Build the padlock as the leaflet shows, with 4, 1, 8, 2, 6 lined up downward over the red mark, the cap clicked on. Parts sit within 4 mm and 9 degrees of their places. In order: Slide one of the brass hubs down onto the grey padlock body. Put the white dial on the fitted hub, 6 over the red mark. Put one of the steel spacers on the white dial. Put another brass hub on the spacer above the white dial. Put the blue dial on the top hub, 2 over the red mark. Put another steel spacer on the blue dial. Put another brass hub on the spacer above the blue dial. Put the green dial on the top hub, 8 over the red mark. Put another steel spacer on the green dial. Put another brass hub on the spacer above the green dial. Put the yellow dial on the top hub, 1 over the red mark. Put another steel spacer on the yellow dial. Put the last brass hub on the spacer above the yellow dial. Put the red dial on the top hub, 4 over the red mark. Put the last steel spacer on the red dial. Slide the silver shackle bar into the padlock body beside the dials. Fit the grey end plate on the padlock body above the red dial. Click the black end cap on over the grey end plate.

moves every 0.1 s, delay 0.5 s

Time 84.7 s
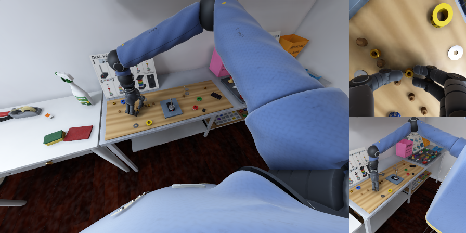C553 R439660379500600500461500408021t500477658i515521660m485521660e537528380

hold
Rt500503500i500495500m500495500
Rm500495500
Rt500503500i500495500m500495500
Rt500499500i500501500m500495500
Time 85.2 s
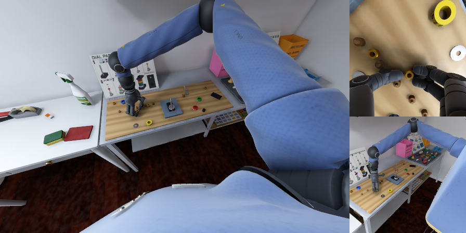C553 R438661379500600500461500408018t500479658i515520660m485519660e537529380

Rt500500499i500499500m500500499
R500501499t500502499i500498499m500499499
hold
R500497499t500503499e498497499
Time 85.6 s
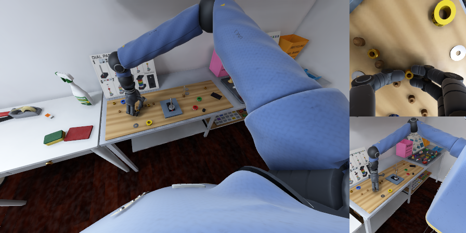C553 R438661379500600500461500408010t500482658i515516660m485514660e537529380

R500491499i500497499
R506483499m500498499
R517475500
R529471501
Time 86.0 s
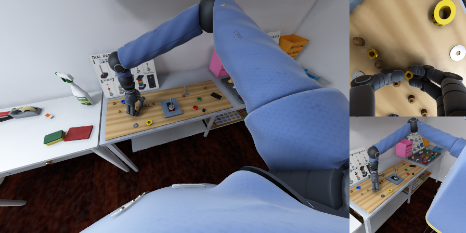C553 R438661379500600500461500408010t500482658i515515660m485513660e537529380

R539472502
R545475502e546482498
R547476502e547482496
R547475502e547482494
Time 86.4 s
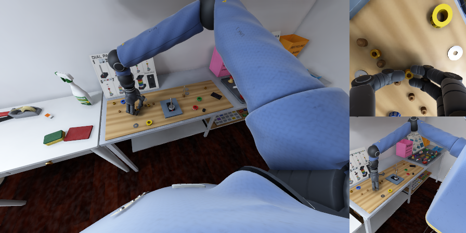C553 R441656379500600500461500408009t500483658i515515660m485513660e542524379

R547475502e548484492
R546476502e547485490
R547476502e548487489
R544476502e545488488
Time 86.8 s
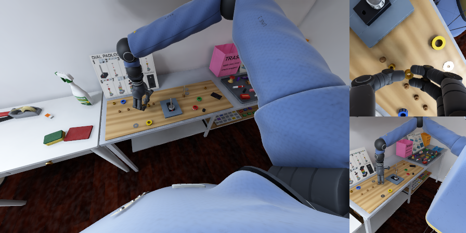C553 R457646380499600501461500408009t500483658i515515660m485513660e560515378

R539479501e539490488
R530484501e530494490
R520488501e521496493
R511493500e511498496
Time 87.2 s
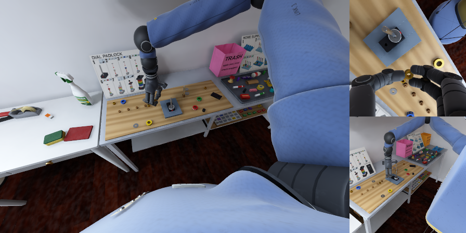C553 R477636381499600501461500408009t500483658i515515660m485513660e581508374

R504497499
hold
hold
hold
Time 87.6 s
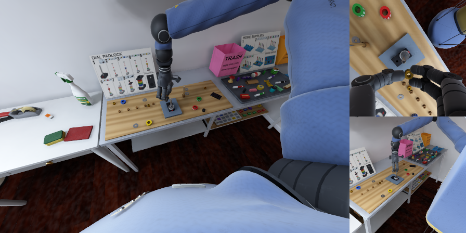C553 R492628382499600501461500408009t500483658i515515660m485513660e595505369

hold
hold
R504504499
R507509500
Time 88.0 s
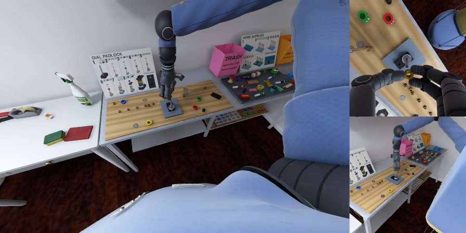C553 R494627382500600500461500408009t500483658i515515660m485513660e596504369

R506511500
R503509499
R500507499
R499505499
hold
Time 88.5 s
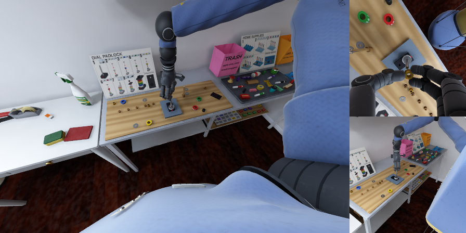C553 R496629382500600500461500408009t500483658i515515660m485513660e597505369

hold
hold
R499507499
R499517499
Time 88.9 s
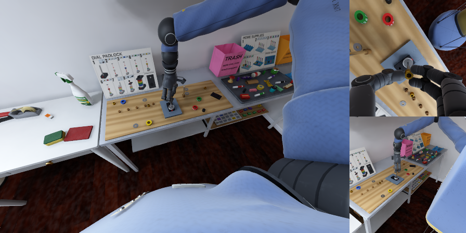C553 R497633382500600500461500408009t500483658i515515660m485513660e597508370

R500527499e497518507
R500531499e496519507
R500529499e497520507
R499523499e498518506
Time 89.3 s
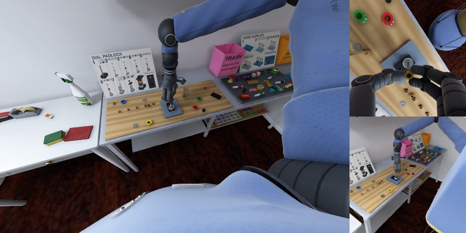C553 R497634383500600500461500408009t500483658i515515660m485513660e597509370

R499514499e499512504
R500509499t500501500e500507502
R500503499i500499500m500499500
Rt500499500i500501500m500501500
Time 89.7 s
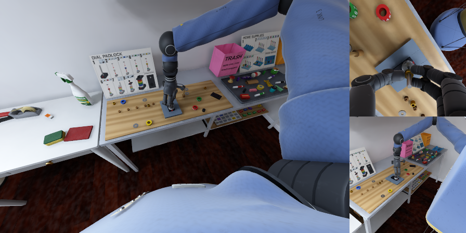C553 R497647382500600500461500408009t500483658i515515660m485513660e595516373

Rt500498500i500502500m500502500
Rt500496500i500504500m500504500
Rt500496500i500504500m500504500
Rt500498500m500505500
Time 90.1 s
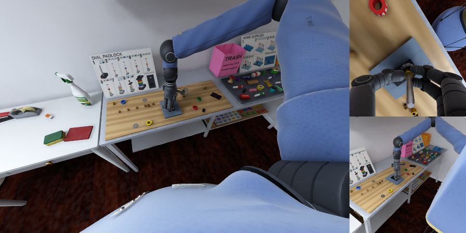C553 R497652382500600500461500408009t500482658i515515660m485513660e594519374

Ri500502500
hold
hold
hold
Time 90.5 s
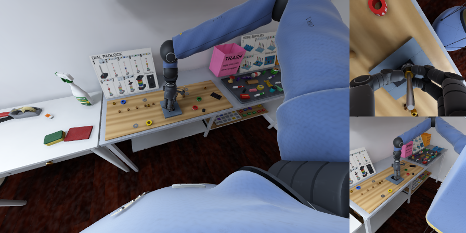C553 R497652383500600500461500408016t500479658i515518660m485516660e594519374

hold
R499489499
R499477499
R499461499
R499452498t500496500i500504500m500504500e507474489
R497454499t500489502i500511500m500511500e504473489
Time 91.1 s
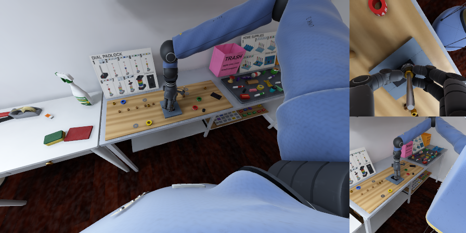C553 R497652383500600500461500408019t500478658i515520660m485520660e594519374

R493464500
R479481503t500493501
R464497506
R452509509t500499499e453507514
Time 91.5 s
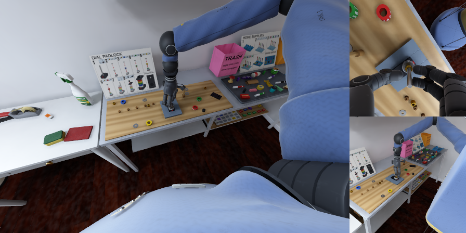C553 R497638382499600501461500408020t500478658i515521660m485521660e597511371

R447513510e448509514
R445514509e447512513
R445514509e448515511
R445513510e448515508
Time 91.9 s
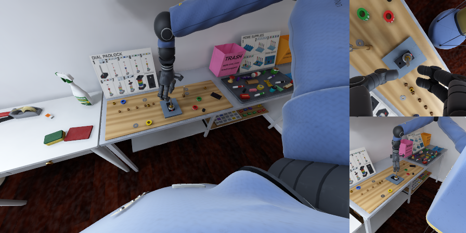C553 R489629384500600500461500408040t500468659i515531660m485531660e590506371

R445514510501501501500e448516506
R445514511e447517504
R446514510e447518502
R445514510e446518499
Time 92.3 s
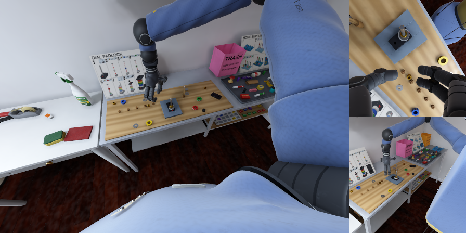C553 R467635389500600499461500408041t500467659i515531660m485531660e567510376

R446514510e446519497
R446514511e446521495
R446514510e445520492
R450514509
